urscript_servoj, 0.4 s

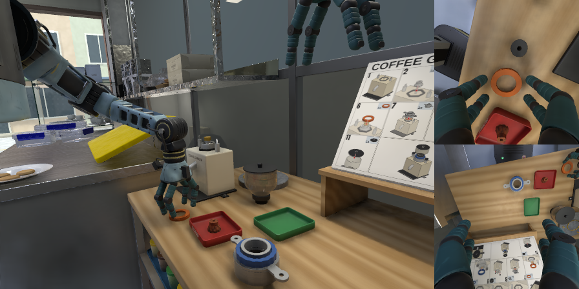R joints 98 12 -74 57 -93 109 136, 564 -78 389, 0 0 -100, 0 100 0, 112, tips 19 -66 131, 19 66 131, -19 66 131, -19 -66 131. L joints 36 63 -68 112 -122 74 81, 374 267 32, 0 0 -100, 85 52 0, 60, tips 18 38 131, 19 -38 131, -19 -38 131, -19 38 131. Torso joints 737. Base. Camera 256 -387 324, 35 92 -18, 93 -36 -6
servoj([1.7174, 0.2029, -1.2962, 0.9866, -1.6189, 1.9035, 2.3662]) # right
rq_move(0) # right
set_thumb([0.019, -0.066, 0.131]) # right
set_index([0.019, 0.066, 0.131]) # right
set_middle([-0.019, 0.066, 0.131]) # right
set_ring([-0.019, -0.066, 0.131]) # right
servoj([0.6287, 1.1025, -1.1885, 1.9600, -2.1286, 1.2854, 1.4069]) # left
rq_move(117) # left
set_thumb([0.018, 0.038, 0.131]) # left
set_index([0.019, -0.038, 0.131]) # left
set_middle([-0.019, -0.038, 0.131]) # left
set_ring([-0.019, 0.038, 0.131]) # left
set_torso([0.737])
set_base([0.000, 0.000, 0.0000])

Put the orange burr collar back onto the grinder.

servoj([0.6063, 1.0778, -1.2034, 1.9162, -2.1588, 1.2492, 1.4011]) # left
rq_move(115) # left
set_thumb([0.019, 0.038, 0.131]) # left
set_index([0.019, -0.039, 0.131]) # left
set_base([0.000, 0.000, 0.0001])
